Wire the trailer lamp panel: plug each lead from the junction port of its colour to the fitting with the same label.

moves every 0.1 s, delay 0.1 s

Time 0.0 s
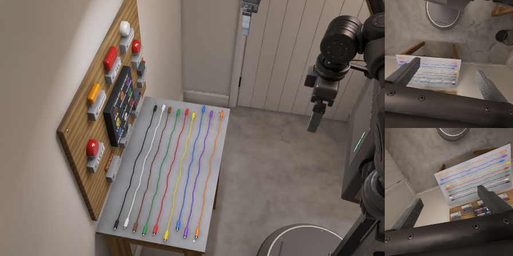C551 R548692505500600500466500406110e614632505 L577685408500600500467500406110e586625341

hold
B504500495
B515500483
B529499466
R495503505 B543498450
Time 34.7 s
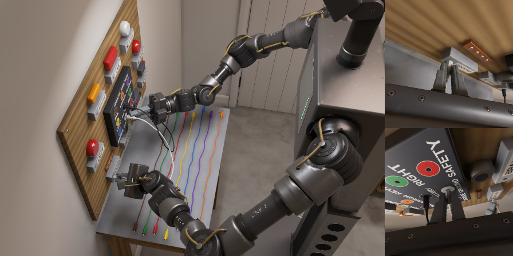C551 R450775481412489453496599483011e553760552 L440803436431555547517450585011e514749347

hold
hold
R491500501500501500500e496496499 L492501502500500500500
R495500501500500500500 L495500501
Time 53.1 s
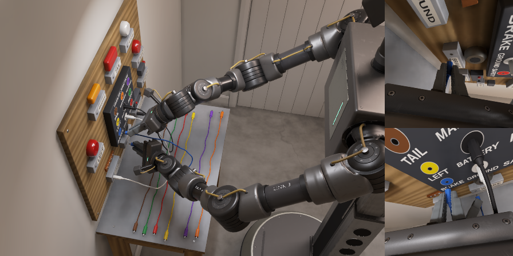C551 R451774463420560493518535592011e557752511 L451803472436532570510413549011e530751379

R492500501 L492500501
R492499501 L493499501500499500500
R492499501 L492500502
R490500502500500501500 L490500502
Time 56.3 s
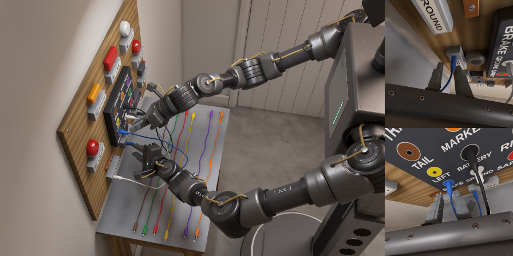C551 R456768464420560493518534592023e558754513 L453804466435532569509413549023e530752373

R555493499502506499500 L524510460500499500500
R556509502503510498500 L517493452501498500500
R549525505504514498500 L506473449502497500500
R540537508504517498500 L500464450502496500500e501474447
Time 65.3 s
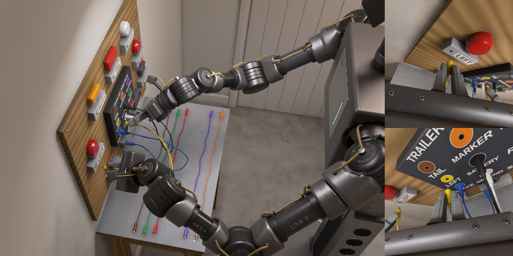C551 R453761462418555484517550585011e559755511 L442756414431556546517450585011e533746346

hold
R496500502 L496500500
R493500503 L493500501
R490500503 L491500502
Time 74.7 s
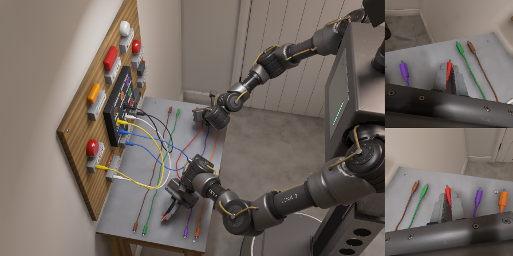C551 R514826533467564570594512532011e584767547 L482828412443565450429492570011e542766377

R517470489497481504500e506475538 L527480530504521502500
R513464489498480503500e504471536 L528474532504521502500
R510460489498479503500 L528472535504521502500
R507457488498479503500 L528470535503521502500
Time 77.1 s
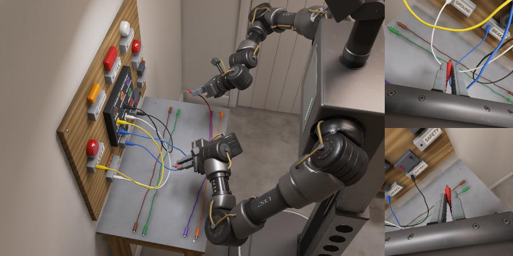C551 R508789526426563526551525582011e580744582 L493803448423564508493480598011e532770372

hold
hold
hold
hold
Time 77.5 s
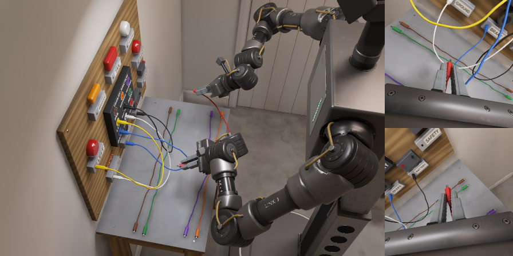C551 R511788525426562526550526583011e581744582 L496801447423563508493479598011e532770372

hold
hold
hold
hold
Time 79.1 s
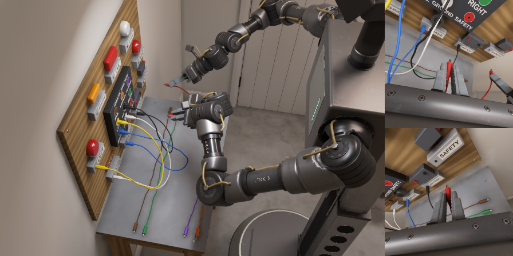C551 R482790537419557488520547586011e586737588 L486777487428561533516467593011e520756399

R472497497 L446495514
R476497496 L449497510
R482498496 L458498506
R486498497 L468499504
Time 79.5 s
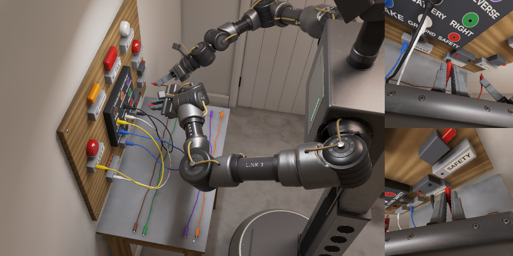C551 R470789537419556483517550585011e579737584 L466775495429561536518466592011e510737402

R492498499 L482500502
R497499499
L499500499
hold
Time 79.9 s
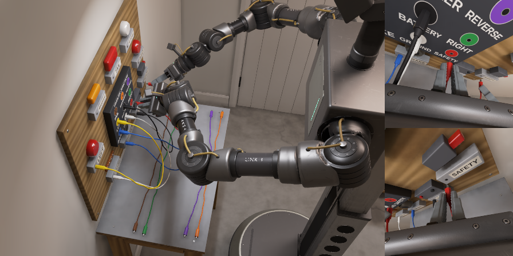C551 R466789536419556483517550585011e575737582 L458775497429561536518466592011e508733403

hold
hold
hold
R499499501500501500500 L499500500
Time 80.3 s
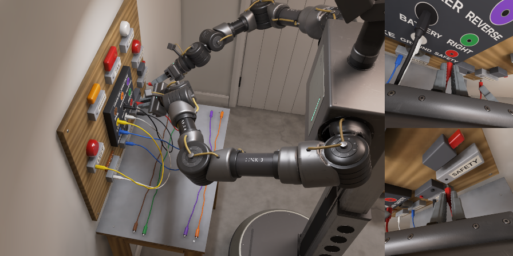C551 R466789536419556483517550585011e575737582 L458774496429561536518466592011e508733403

R498499501 L498499501
R495499502 L495498502500501500500
R493500502 L493499502
R492499502 L492499501
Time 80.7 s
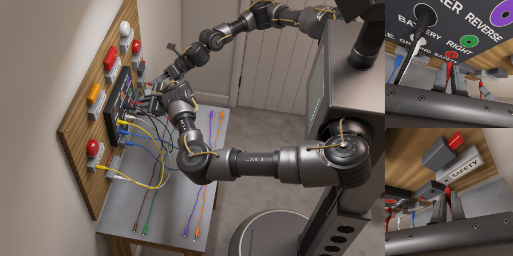C551 R466789536419556484518550585011e575738582 L457774497429561536518466592011e508733403

R492499501 L492500501
R492499501 L492500501
R492500501 L492500501
R490500502 L490501502501499501500
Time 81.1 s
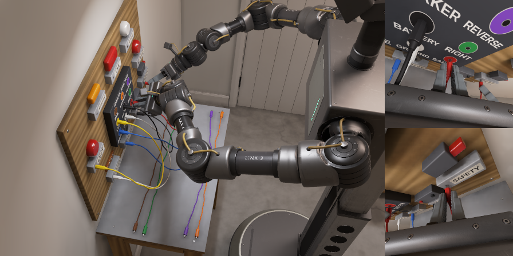C551 R463788537419556484518550585011e573737581 L454774497430561537519466592011e508731404

R487501502500501501500 L488501503
R486501502 L486501503501499502500
R484501503500502502500 L484501503
hold
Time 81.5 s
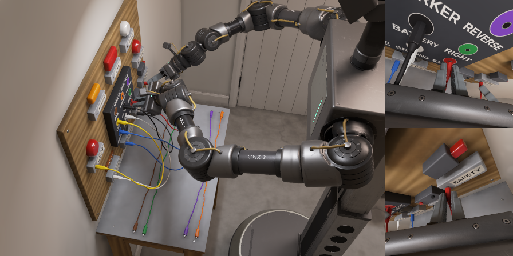C551 R462788537419556484518549585011e571737580 L453774498429561537519466592011e508731406

L485502503
hold
hold
hold
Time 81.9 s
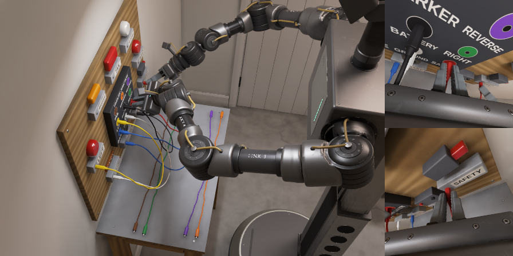C551 R461788537419556485518550585011e571738579 L452774498429560537519466592011e508730406

L489501502
R492501502500500501500 L492501501
R496500502499500500500 L495500500500500500500
R500500501 L499500500
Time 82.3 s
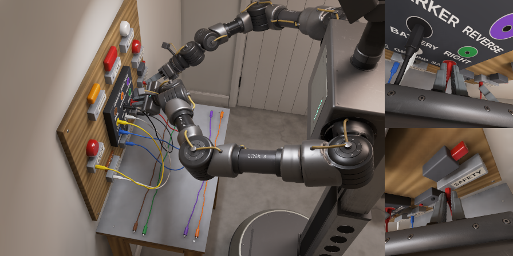C551 R461788537419556485518549585011e571738579 L452774498429560537519466592011e508730406

R503500500 L502500499
hold
L502500499
hold
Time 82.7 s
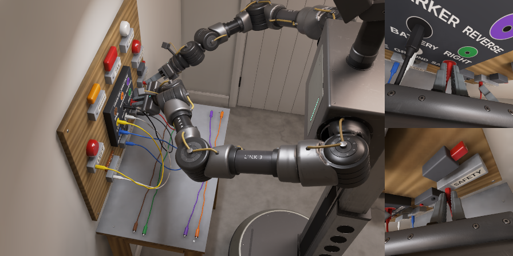C551 R461788537419556484518550585011e572737580 L452774498429560537519466592011e508731405

hold
R501500500 L500500499
R499500500500500499512 L499500499500500499512
R499500501
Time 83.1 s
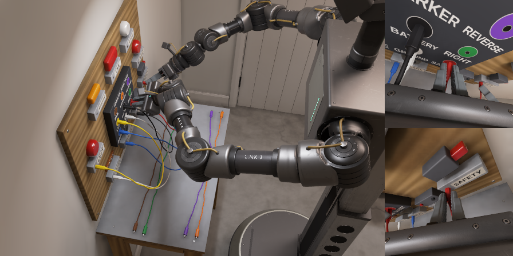C551 R461788537418556484518550585011e572738580 L452774498429560537519466592011e508731405

L499500500
hold
R501499500500500500505 L501499500500500500505
R509494501 L510494495
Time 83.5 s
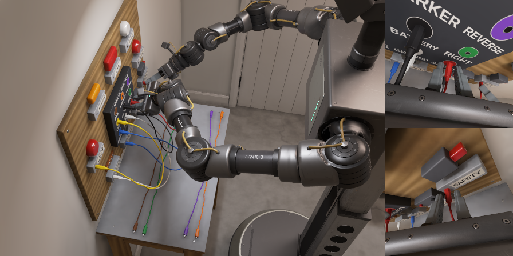C551 R461788538419556484518550585023e572737580 L452774498430561537519466592023e508731405

R518488504 L520490490
R523486506 L528492486
R523487507 L534497484
R523489509 L541504481e509528483
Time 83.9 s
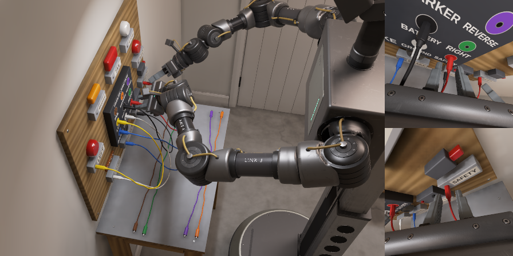C551 R466785539419556484518550585028e576735584 L458772495430561537519466592028e508733401

R523489512e520487517 L547509478500499500500
R526490513501502500500 L550515472500498500500
R528492512502504500500 L550518467499496500500
R530497510502508499500 L544523460499493500500
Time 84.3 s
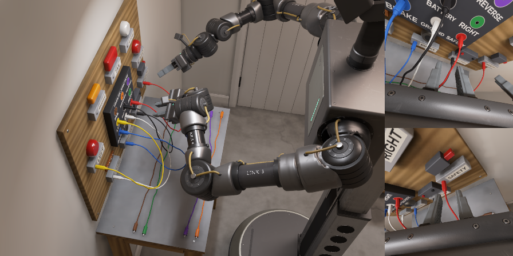C551 R473782542419556485519550585028e583731590 L472774488430561537518466592028e512746395

R530501509502512499500 L538527455498491500500
R530505507503515498500 L530531450498488500500e537543473
R530508506504517498500 L525534448497486500500
R528511505505518497500 L519536446497485500500
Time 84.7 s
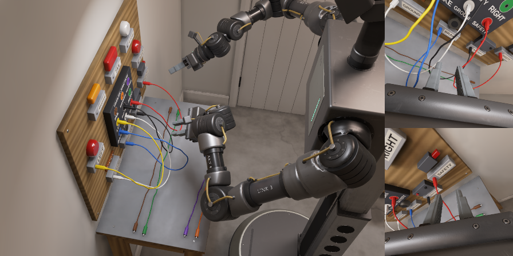C551 R486781547418558498531547583028e591731593 L489784471426561528509467594028e527766388

R528516505505519497500 L514537446496486500500
R525520504506519496500 L507537446495487500500
R524527504506519495500 L500539446494488500500
R518533504507518495500 L491540449493490499500
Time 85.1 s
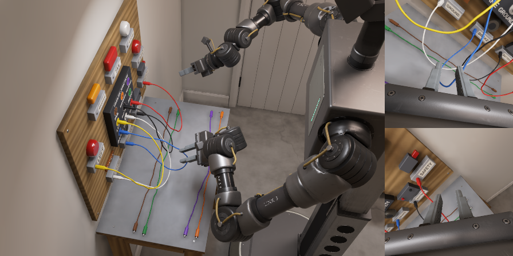C551 R497786549423560521552540575028e591735591 L495797450422562511491472595028e533771375

R514540503508518494500 L481540451492492498500
R508546503508516492500 L472539457491495498500
R504550501508515491500 L466538461490496498500
R498552500507514491500 L460535464490495497500
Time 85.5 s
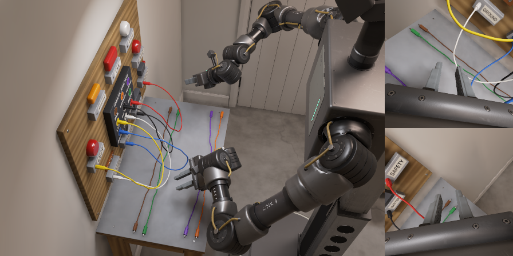C551 R503800550435562544571528565028e585745583 L489812432423563497481481596028e528764366

R493550496507514491500 L458533465490492496500
R487544492506514491500 L457527468492487496500
R482536487506514491500 L460522472493483497500
R478526485504512493500 L467514479496480498500
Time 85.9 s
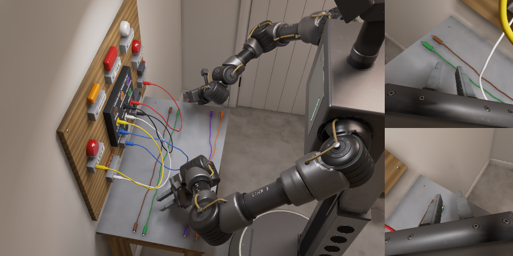C551 R501817550450564558583516554028e577758568 L476824420425564484473493596028e516751370

R476517484503510495500 L475508486497479499500
R475510485502509496500 L481504491499478499500
R475506485502509497500 L484502494499479499500
R476505485501508497500 L486501495499479499500
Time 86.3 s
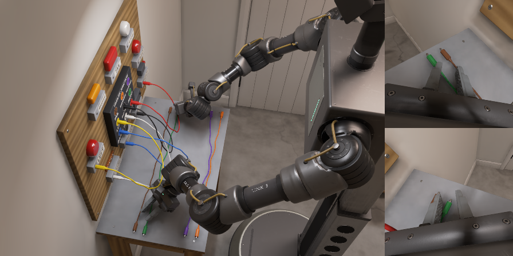C551 R492827543467564569592504539028e567764550 L462829412435564459446499584028e518755380

R478504485501507498500 L486500496499481500500
R482503487501506498500 L489500496500484500500
R487502491 L492500497500488500500
R493501495500502499500
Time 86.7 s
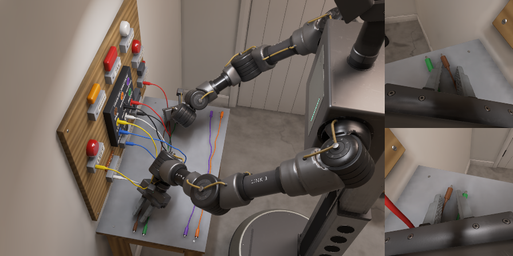C551 R483829538477564573595500530028e557763535 L457829410448564444426500568028e518755392

L499499500
hold
hold
hold
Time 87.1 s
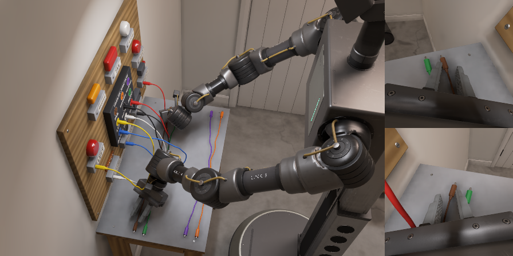C551 R482829537479564574596499528028e555763531 L456829410451564441423500564028e518754396

hold
hold
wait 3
R500503508500499501500 L498504492500499500500
R500507516500498501500 L496509486
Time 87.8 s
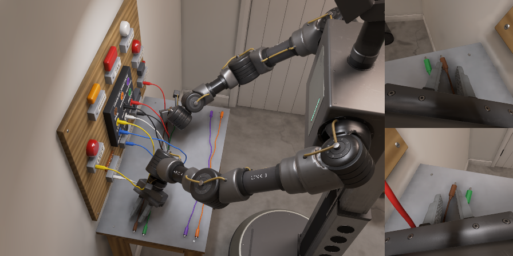C551 R482829537479564573596499528028e555763531 L456829410451564441423500564028e518754396

R501512517 L496513485
R500515510500498500500 L497515492
R500513503 L499512496
R500508501 L500508499
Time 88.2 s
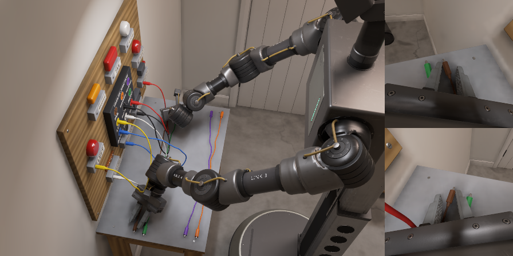C551 R482833542477564573595500530028e555763533 L454833405452564441422500563028e518754395

hold
hold
hold
R500502499500500500487 L500503500500500499487
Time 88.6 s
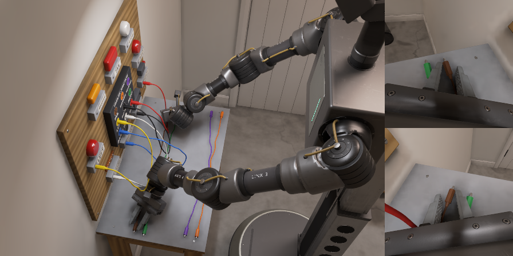C551 R482835542476564573595500531028e555763533 L454835405451564440422500563028e519754396

hold
hold
L501503499
hold
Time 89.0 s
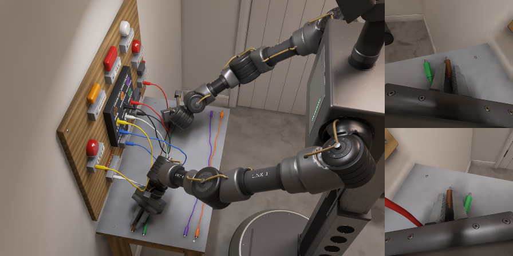C551 R482835542476564573595500531015e555763532 L454835405451564440422500563015e519754396

hold
hold
R500502501499500500493 L501503499500500500492
R500502500499500500493 L501503499500500500492
R500502500499500500493 L501503499500500499493
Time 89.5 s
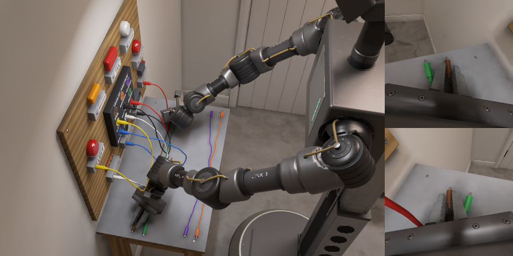C551 R482835542476564573595500531015e555763532 L454835405451564440422500563015e519754396

R499502500500500500494 L500503499501500499494
R499502500500500499494 L500503500501500499494
R499502500500500499494 L500503500501500499494
R499502500500500500495
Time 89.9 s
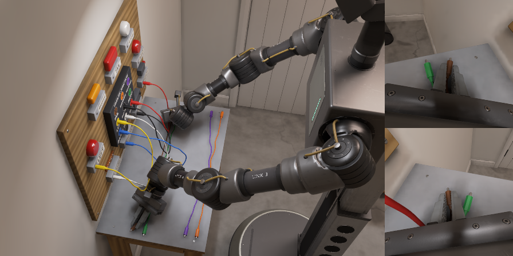C551 R482835542476564573595500531011e555763532 L454835405451564441423500563011e519754395

hold
hold
hold
hold
R504493496499499500500 L505494502501500500500
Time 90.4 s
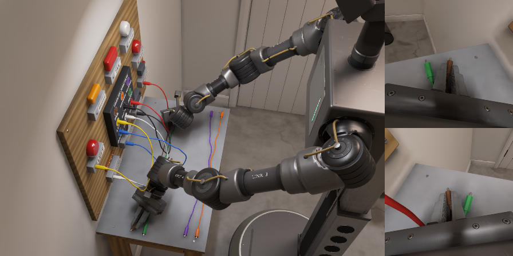C551 R482835542476564573595501531011e555763532 L454835405451564440422500563011e519754396

R509485493499496500500 L511486505503501502500
R518482490499492500500 L518482505505503505500
R527486489500488501500 L525484504507505508500
R536491487500484502500 L531488503510507510500
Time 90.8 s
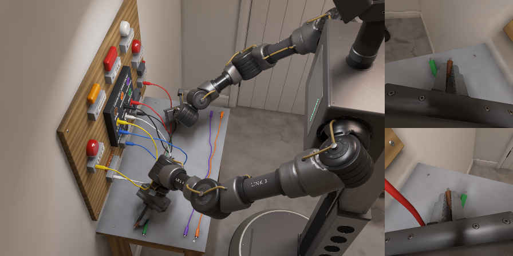C551 R486830539471565570593501537011e559764539 L459831407448565445424494565011e519756389

R541493486499481502500 L535489503512509512500
R542494484498479502500 L538490504513510512500
R539493482498478502500 L539488507513511512500
R532489480497479503500 L539484511513512511500
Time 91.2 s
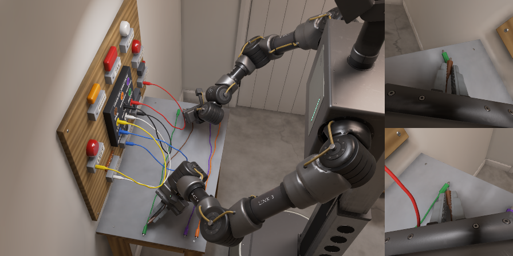C551 R501827533452564560581505559011e569763555 L472826408433563462434473571011e525763371

R523482479495480504500 L538478516512514510500e502495474
R511475476493481505500 L536471522511516508500e501495481
R500468474491481506500 L533465527509517507500e500496486
R488461473490482506500 L530459532508518505500e501497489
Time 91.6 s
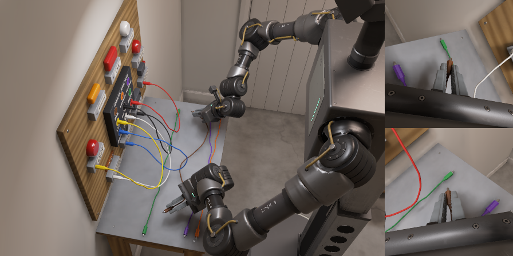C551 R509820525435564541562513577011e567751566 L486817415420559485453455576011e527761359

R478455472489484506500 L527455536506520504500e501499493
R472452471488486506500 L521453537505520502500e500499497
R471450472488488506500 L515453536504518502500
R471447473489489506500 L507454535504517502500
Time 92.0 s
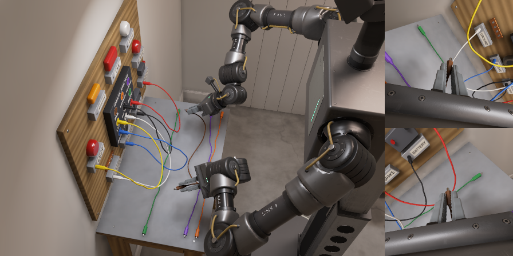C551 R501803514424562517543530585011e556732570 L496801428418556510474448581011e527761356

R473447473490491505500 L500457532504516501500
R476445473490492505500 L492459529504514501500
R478445473491493504500 L487462526503513501500
R479444472492493503500e487476493 L481463524503512501500
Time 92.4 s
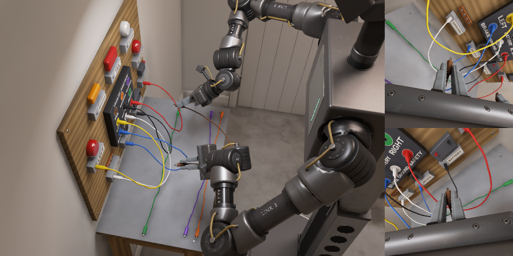C551 R491783504419558499531544584011e553720572 L495785440421554529491443582011e525758356

R481446474493494503500e483470489 L478466523503510500500e467460505
R485454478494496502500 L478472519503508500500e457431504
R489465484496498501500 L481480513502506500500e457414500
R492471487496498501500 L482484508501504500500e468423495
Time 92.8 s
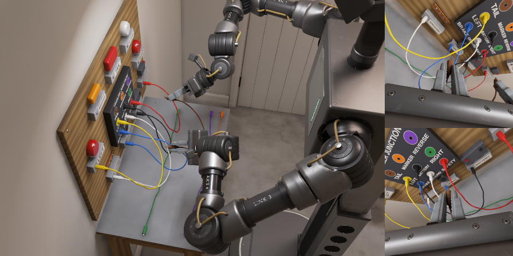C551 R484764495417555489523552582011e548710569 L487773448424551540502440580011e514743358

R492470487496498501500 L481484508501504499500e483446493
R490462482496497501500 L477479511502505499500e492466491
R485452477495497502500 L471473514503507499500e497473491
R480446474495497502500 L465470516503507500500e496477492
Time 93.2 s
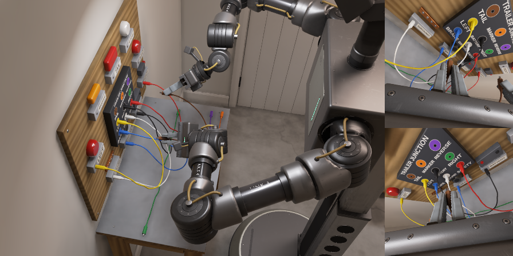C551 R481751489417553483520557580011e544702565 L479766452427551546506439579011e505720357

R477447474494497501500 L463470516503507500500e497478496
R472449475495497501500 L463471516502506500500e497482501
R468453477495498501500 L464472515502506500500e497483501
R461461479 L467477513
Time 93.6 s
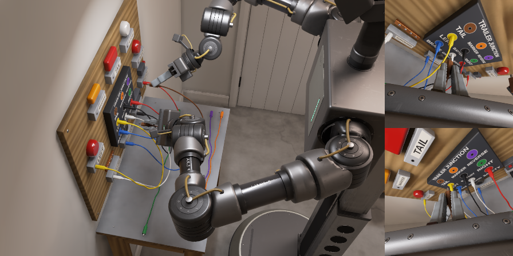C551 R471731479417550477516562576011e540690559 L465755458432550553513436576011e504712355

R458470482 L470482509
R461480486 L476487505
R469486489 L482491503
R483493495 L491495502
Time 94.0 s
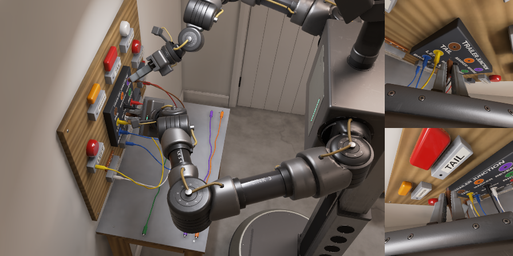C551 R458721473417550475516564575011e536684550 L455749461433550555515436575011e502707358

R494497498 L497497502
R500499501500500501500
hold
R501500501
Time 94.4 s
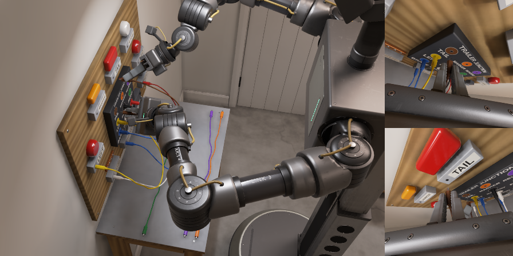C551 R453719472417549475515564575011e535684547 L453748462433549555515436575011e502706358

L500501499
R499500500 L499501499
R495500501 L497500500
R492500503500499500500 L495499501
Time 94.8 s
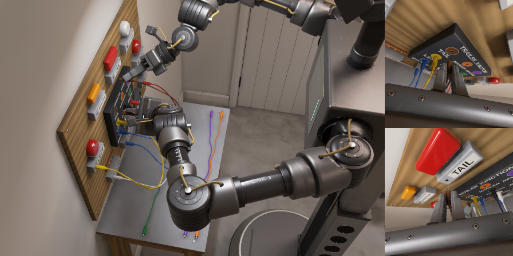C551 R453719472417549475515564575011e535684548 L453748462433549555515436575011e502707358

R491500503 L493499502
R491500503 L492500502
R492500502 L491500502
R492500501 L492500501
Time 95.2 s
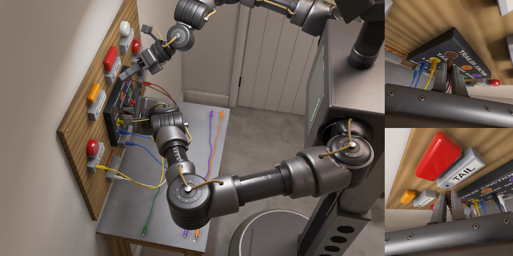C551 R449720473417549474515564576011e535685548 L450748462433550555515436575011e502707359

R492500501 L493500501
R492500501 L492500501
R490500502500501501500 L489500502
R487501502 L487500502501499501500
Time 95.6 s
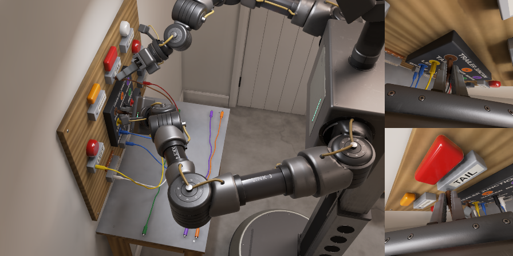C551 R448720473417550474515564576011e535685547 L448748463434550556515436575011e502707360

R485501502 L485501503501499502500
R484501502499501502500 L483501503
R484501502
L484501503
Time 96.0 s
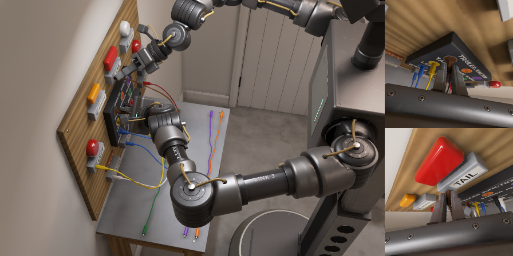C551 R447720474417550475515564576011e534686546 L448748463434550556515436575011e502707361

hold
hold
hold
hold
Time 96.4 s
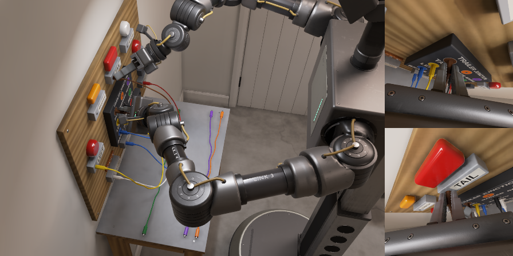C551 R446720474417549475515564576011e534686546 L447748463433550556515436575011e502707361

R492500501 L492501501
R496500501499500500500 L495500500501499500500
R500500500 L499500499
R502500500 L502500498500500500500
